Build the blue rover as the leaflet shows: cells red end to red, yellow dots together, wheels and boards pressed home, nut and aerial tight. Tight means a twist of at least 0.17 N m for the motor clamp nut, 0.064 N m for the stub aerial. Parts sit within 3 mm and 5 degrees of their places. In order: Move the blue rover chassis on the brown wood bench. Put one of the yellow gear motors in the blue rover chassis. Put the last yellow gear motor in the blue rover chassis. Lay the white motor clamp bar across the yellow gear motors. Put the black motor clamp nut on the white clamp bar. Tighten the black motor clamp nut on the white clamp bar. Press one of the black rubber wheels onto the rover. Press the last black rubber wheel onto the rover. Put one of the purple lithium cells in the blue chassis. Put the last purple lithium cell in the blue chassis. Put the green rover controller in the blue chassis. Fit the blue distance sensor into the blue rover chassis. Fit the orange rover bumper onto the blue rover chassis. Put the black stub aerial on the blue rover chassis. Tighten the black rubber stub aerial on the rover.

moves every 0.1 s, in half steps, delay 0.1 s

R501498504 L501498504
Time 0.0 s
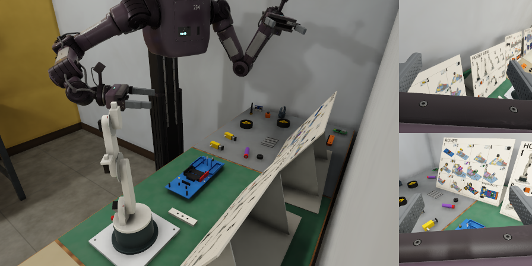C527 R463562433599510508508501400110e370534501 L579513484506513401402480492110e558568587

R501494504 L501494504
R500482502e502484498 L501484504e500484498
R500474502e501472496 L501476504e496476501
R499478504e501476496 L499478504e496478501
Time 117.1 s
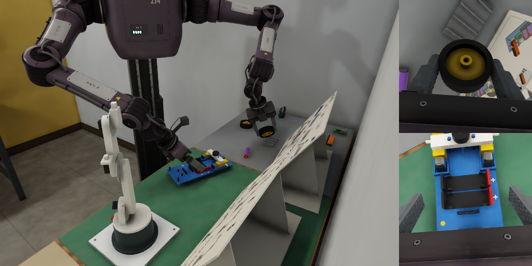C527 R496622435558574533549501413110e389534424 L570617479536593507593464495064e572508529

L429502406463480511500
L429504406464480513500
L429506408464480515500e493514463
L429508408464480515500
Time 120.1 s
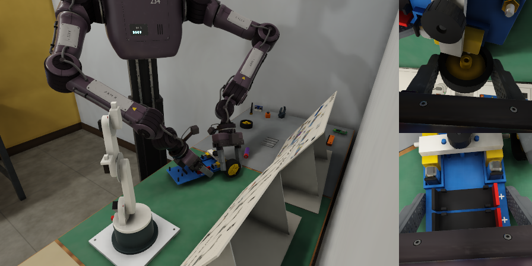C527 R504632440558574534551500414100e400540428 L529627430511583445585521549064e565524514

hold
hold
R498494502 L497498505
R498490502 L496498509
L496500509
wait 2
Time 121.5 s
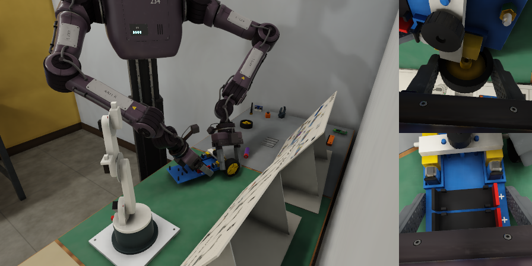C527 R504631440558574534551500414099e400540428 L528627431511583445585521549064e566524515

L497500505500498500500
L496500509
L494498511
L494498509
L493502507
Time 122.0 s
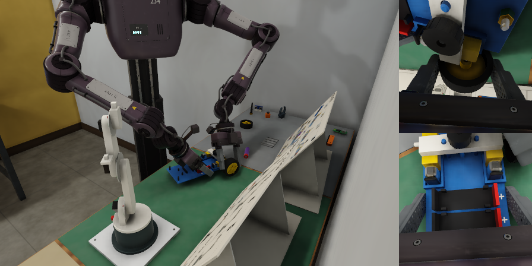C527 R504631440558574534551500414099e400540428 L528628432512583446584521550064e566524516

hold
R498496498 L495500505
L495498507
L496498509
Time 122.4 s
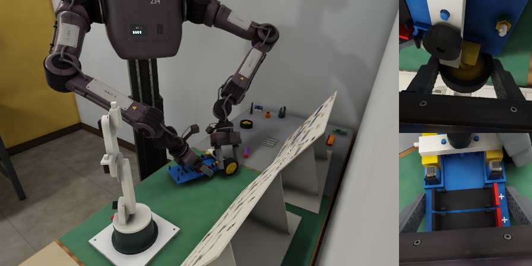C527 R504631440557575534551500414099e400540428 L527628433512583446584521550064e566525516

L495498507
L495498505
hold
hold
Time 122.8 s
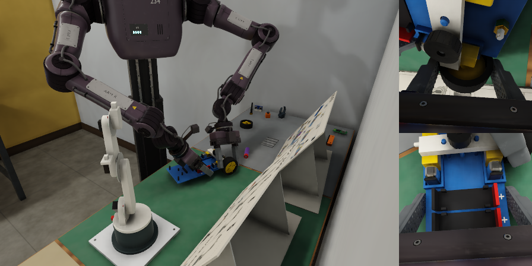C527 R504631440557575534551500414099e400539428 L527628434512583445584521550064e566525517

R501498496500504500500 L495498507
R503498493500508500500 L492498510
R504496489500510500500 L489498514
R505496485500512500500 L487498517
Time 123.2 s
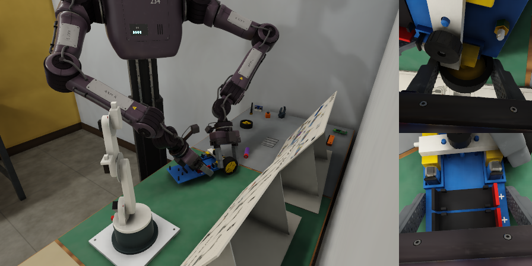C527 R504631440558574534551500414099e400540428 L527628434512583445584520550064e566525517

R506496480500516500500
R508498476500518500500
hold
hold
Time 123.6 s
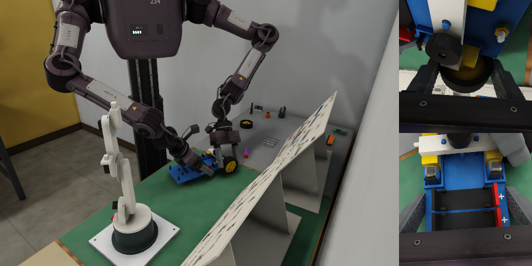C527 R504631440558574534550501413099e400540428 L527628434513582444584520550064e566525517

hold
R508496476496518501500 L483500519
R509496472498520500500 L482500522
hold
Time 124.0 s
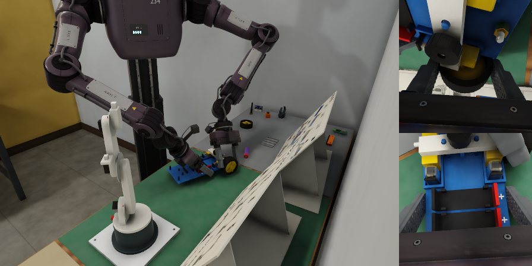C527 R504631440559574534550500413099e400540428 L527628434513582444584521550064e566525517

hold
hold
R506498478498516502500 L488502512
R501500485498510502500 L493504503
R497502494498504500500 L494504503
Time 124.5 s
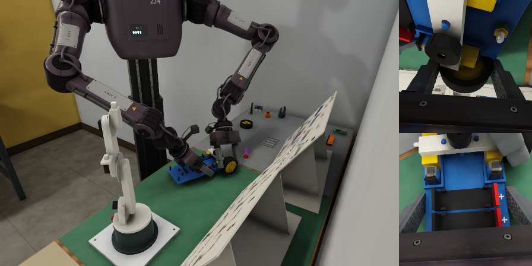C527 R504632440558574534550500413099e400540428 L527628434513582444584521550064e566525517

R494502501500500500500
R494502503500500500500
R495500505
hold
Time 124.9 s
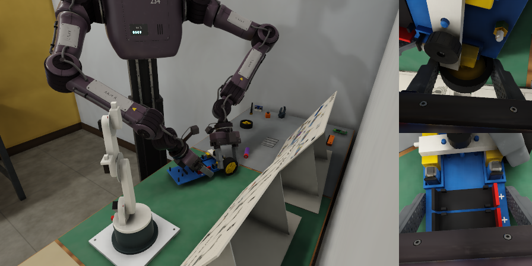C527 R504632439558574534551499414099e400540428 L527628433512583445584521550064e566525517

hold
L497500505502498500500
hold
R496500503
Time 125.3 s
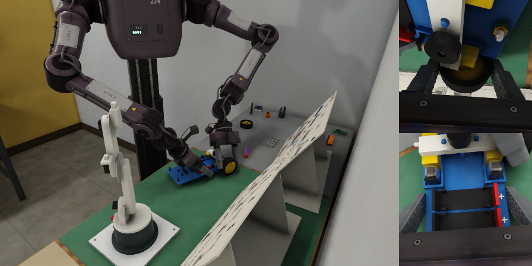C527 R504632440558574534551500414099e400540428 L526628434512583445584520550064e566525517

hold
hold
L498500502500500500510
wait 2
L498500502502498500500
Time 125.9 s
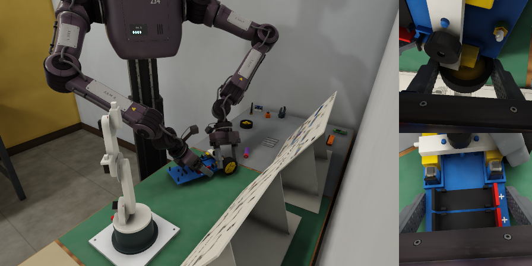C527 R504632440559574533550499414099e400540428 L526628434512582445585521549064e566525517

hold
hold
hold
hold
L498474500e506486499
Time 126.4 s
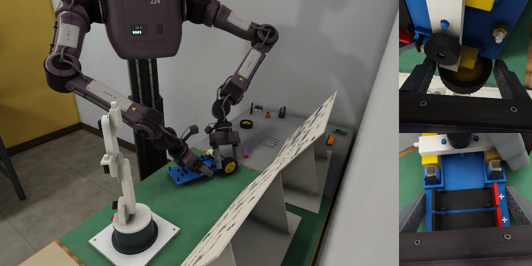C527 R504632440559574534550499414099e400540428 L526629434513583446584520550074e565525517

L498450502502502500500e511474506
L501440518517508495500e513466504
L507436537532514488507e510460486
L519442566546518483500e506462477
